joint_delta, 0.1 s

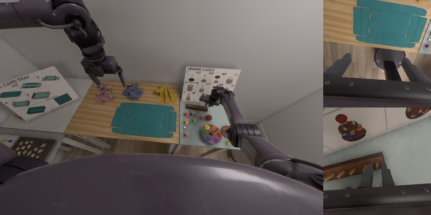R joints 37 16 -5 34 -27 -58 37, 625 -356 68, 17 -5 -98, -29 -96 0, 17. L joints 139 45 -131 109 -77 30 145, 462 249 463, 0 0 -100, 0 -100 0, 110. Torso joints 876. Base. Camera 125 3 822, 52 3 -85, 5 -100 0

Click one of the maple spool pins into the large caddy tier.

R508497494479511513492483 B500500500
